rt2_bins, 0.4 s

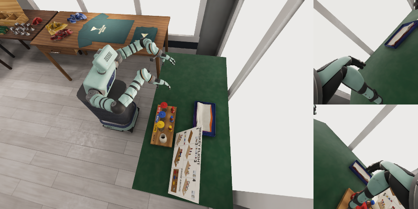R 646 -38 224, 27 1 -96, 96 2 27, 81, tips 13 -11 103, 18 89 104, 3 90 105. L 639 213 223, 26 1 -97, -97 -2 -26, 81, tips 12 11 103, 18 -89 104, 4 -89 106. Base. Camera 795 -672 1129, -16 46 -87, 97 22 -6

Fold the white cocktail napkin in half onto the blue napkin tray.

0 128 128 128 128 128 128 0 128 128 128 128 128 128 128 128 128 128 128 128 128 128 128 0 128 128 128 128 128 128 128 128 128 129 128 128
